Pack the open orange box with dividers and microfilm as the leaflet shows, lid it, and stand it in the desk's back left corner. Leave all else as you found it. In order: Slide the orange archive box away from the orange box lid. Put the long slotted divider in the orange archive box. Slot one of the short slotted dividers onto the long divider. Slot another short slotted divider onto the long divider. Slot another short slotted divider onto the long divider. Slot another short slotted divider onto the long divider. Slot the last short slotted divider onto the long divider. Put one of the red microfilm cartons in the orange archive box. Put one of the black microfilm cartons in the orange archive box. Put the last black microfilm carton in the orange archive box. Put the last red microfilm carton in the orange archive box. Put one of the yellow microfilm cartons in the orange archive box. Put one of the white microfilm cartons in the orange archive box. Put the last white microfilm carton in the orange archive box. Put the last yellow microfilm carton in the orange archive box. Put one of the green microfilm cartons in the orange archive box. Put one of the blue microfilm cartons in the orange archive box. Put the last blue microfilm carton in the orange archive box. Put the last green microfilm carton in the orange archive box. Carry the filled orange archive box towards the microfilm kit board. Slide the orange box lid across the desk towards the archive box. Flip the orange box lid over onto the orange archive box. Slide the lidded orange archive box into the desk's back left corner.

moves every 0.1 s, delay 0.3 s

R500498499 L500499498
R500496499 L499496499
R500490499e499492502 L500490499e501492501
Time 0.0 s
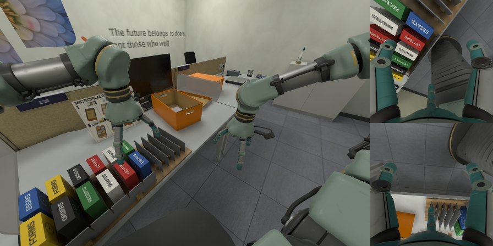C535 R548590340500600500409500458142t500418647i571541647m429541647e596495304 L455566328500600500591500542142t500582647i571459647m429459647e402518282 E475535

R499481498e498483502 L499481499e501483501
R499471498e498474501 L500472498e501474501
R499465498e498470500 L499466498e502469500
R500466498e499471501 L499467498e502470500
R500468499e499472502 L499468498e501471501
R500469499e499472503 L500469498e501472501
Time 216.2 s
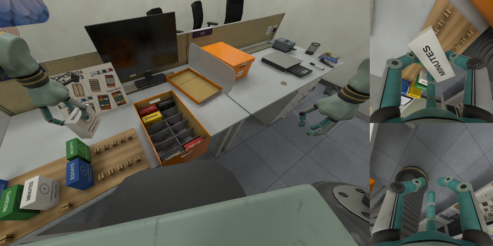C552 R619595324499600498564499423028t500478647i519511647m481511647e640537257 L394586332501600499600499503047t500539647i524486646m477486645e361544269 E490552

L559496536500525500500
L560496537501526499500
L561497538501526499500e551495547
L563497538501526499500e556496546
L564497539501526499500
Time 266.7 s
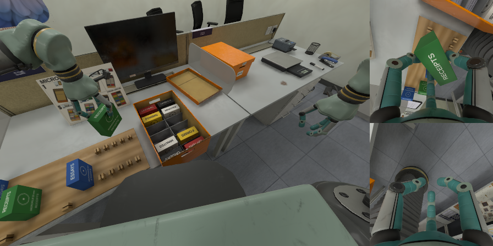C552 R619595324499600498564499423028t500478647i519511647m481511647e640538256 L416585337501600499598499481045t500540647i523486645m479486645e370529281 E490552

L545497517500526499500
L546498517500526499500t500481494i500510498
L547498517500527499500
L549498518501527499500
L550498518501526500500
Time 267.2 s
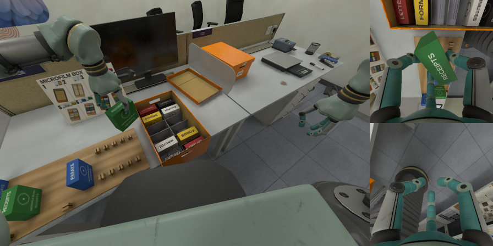C552 R619595323499600498564499423028t500478647i519511647m481511647e640538256 L432585343501600499586498449045t500540647i523486645m479486645e380527293 E490552

L550498518501525500500
L545498516500522500500
L537498513500518499500
L524498508500512499500
hold
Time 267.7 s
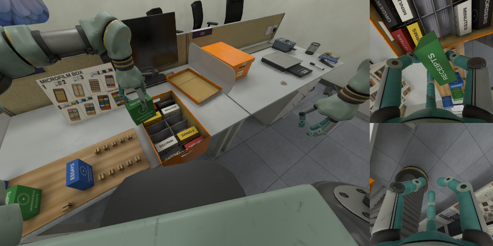C552 R619595323499600498564499423028t500478647i519511647m481511647e640538256 L451585351501600498563498423045t500540647i523486645m479486645e395525304 E490552

hold
L500498499
hold
hold
hold
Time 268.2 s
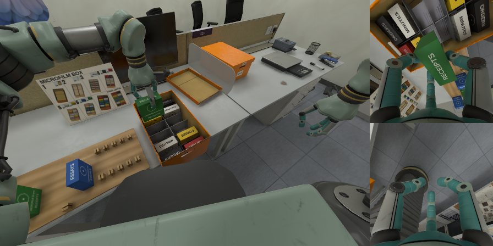C552 R619595323499600498564499423028t500478647i519511647m481511647e640538256 L459585354502600498552498415045t500540647i523486645m479486645e404524309 E490552

hold
hold
L498498498
hold
L498498498
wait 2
L499509499500500501500
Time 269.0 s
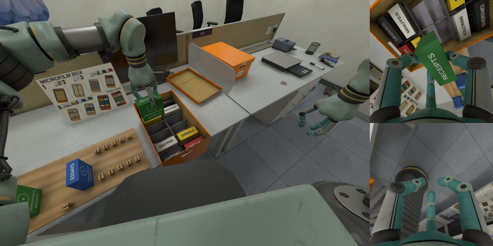C552 R619595323499600498564499423028t500478647i519511647m481511647e640538256 L459584354502600498552498415045t500540647i523486645m479486645e404524309 E490552

L499522500
L499540500
L499552500
L499558499
L499558499
L499554499
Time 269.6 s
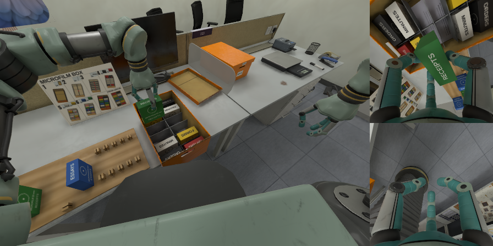C552 R619595323499600498564499423028t500478647i519511647m481511647e640538256 L459590354501600498552498415045t500540647i523486645m479486645e404527310 E490552

L499550499
L499545499
L499541499
L499535499
L499530499
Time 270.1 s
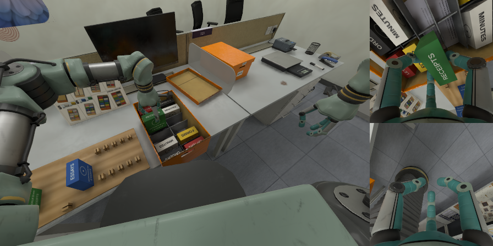C552 R619595323499600498564499423028t500478647i519511647m481511647e640538256 L459612354501600498553498415045t500540647i523486645m479486645e404541312 E490552

L499524498500501500500e505521502
L500519498
hold
L499506498
hold
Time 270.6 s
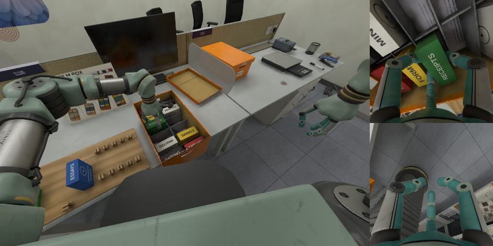C552 R619595323499600498564499423028t500478647i519511647m481511647e640538256 L459626354501600498552498415045t500540647i523486645m479486645e405550312 E490552

L499499499
hold
hold
L499499499t500490498i500504500m502505499
Lt500499500i499500500m501500500
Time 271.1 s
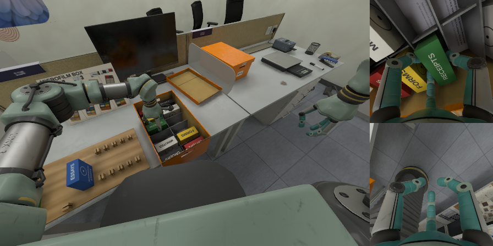C552 R619596323499600498564499423028t500478647i519511647m481511647e640538256 L459629354501600498552498415045t500540647i523487645m479486645e405553312 E490552

Lt500502500i501499500m499499500
Lt500503500i503499500m497499500
Lt500503500i504499500m496499500
Lt500506499i512494500m487495500
Li512494501m483493501
Lt500502500m482492500
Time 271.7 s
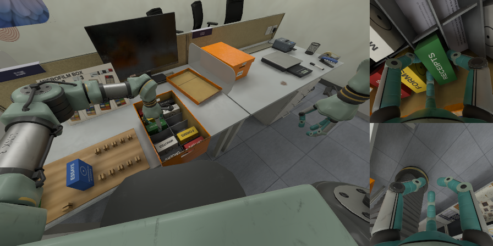C552 R619596323499600498564499423028t500478647i519511647m481511647e640538256 L459629354501600498552498415050t500543647i525485645m478484646e405553312 E490552

Lt500497500i505497501m492497500
Lt500495500m499500500
hold
hold
L499493499i501499500
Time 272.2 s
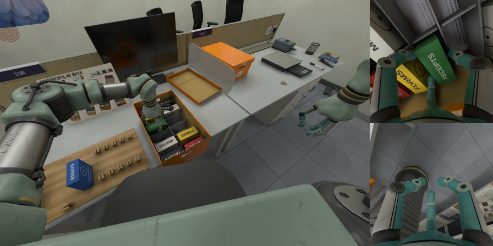C552 R619596323499600498564499423028t500478647i519511647m481511647e640538256 L459629354501600498552498414073t500546647i537479646m461477646e405553312 E490552

L499483499
L499471499
L499460499
L498450498501500500500
L496439495502500500500
L489441489502495501500
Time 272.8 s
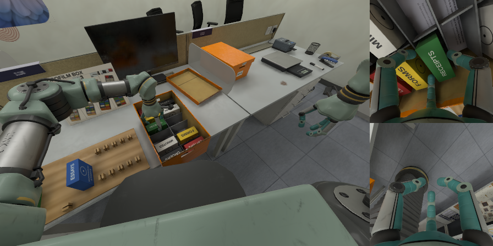C552 R619596323499600498564499423028t500478647i519511647m481511647e640538256 L459626354501600498552498414071t500544646i538478647m463478646e405551312 E490552

L478454479501488501500
L466473469501480500500
L457488462500476500500
L452497458500473500500
L450501456500473500500
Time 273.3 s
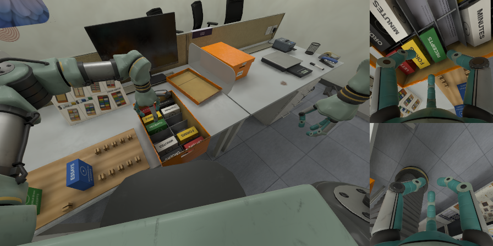C552 R619596323499600498564499423028t500478647i519511647m481511647e639538256 L456606352500600500555500417071t500544646i538478646m463478646e400538310 E490552

L449502455500472500500
L449502455500473500500e453511456
L449502455499472500500
L449503455499473500500
L449503455499472500500
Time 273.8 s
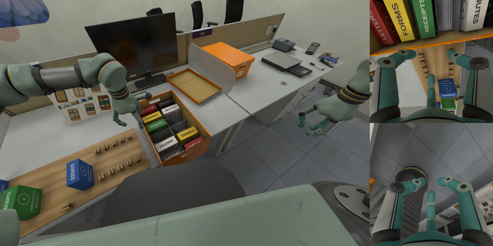C552 R619596323499600498564499423028t500478647i519511647m481511647e640538256 L439604337500600501580500439071t500544646i538478646m463478646e382537297 E490552

L449503455500472500500
L449502455500472500500
L449502455500473500500
L449502455500473500500
L449502455500473500500
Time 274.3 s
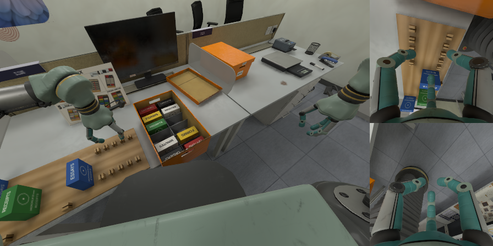C552 R619595324499600498564499423028t500478647i519511647m481511647e640538257 L420605321500600500596500472071t500544646i538478646m463478646e365541277 E490552

L449503455500472500500
L450503455499472500500
L452504457499473500500
L455507460499473500500
L463513467500475500500
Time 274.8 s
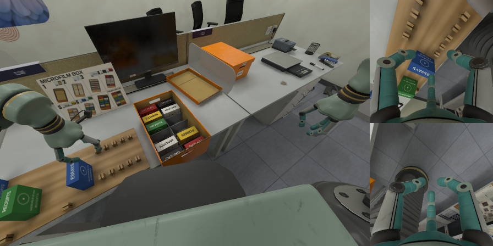C552 R619595324499600498564499423028t500478647i519511647m481511647e640538257 L400606305500600501600500508071t500544646i538478646m463478646e354544251 E490552

L473519476500478501500
L483520485500483501500
L491514492
hold
L499502498
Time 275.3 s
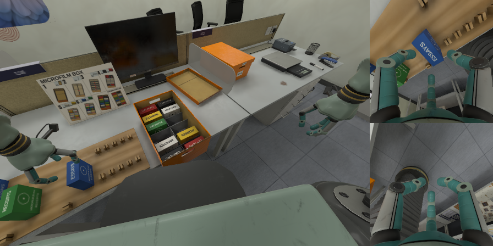C552 R619595324499600498564499423028t500478647i519511647m481511647e640538257 L384610291501600500591499542071t500544646i538478646m463478646e351547229 E490552

hold
hold
hold
hold
hold
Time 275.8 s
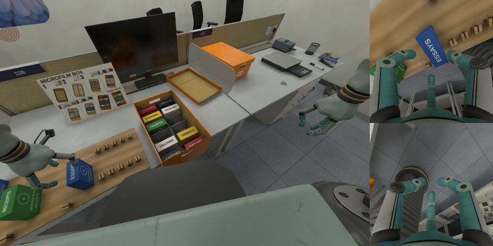C552 R619595324499600498564499423028t500478647i519511647m481511647e640538257 L382614289500600500587500550071t500544646i538478646m463478646e351548226 E490552

hold
L501499500
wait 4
L500507499
L500514498
L500521498500499499500
L500523498
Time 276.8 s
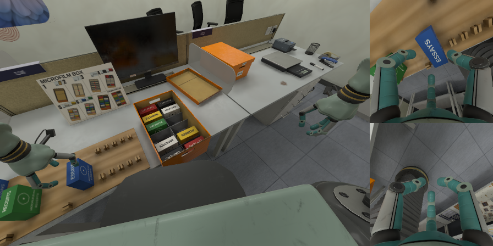C552 R619595324499600498564499423028t500478647i519511647m481511647e640538257 L382614289500600500587500550071t500544646i538478646m463478646e351548226 E490552

L500522499
L500522499500500500500
L500521499
L500519499
L500513499
